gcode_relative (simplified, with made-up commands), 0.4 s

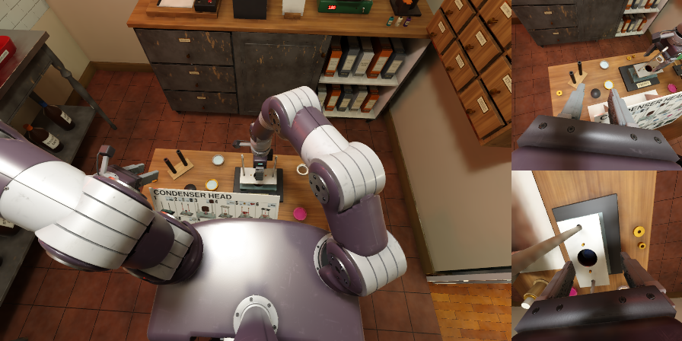R 426 10 128, -6 0 -100, 100 1 -6, 83. L 295 353 316, 64 -26 -72, -39 -92 -1, 44. Base. Head 3 63. Camera 5 5 932, 45 2 -89, 5 -100 0

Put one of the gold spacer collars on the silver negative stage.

T1 G91 G1 X28.0 Y-8.9 Z13.1
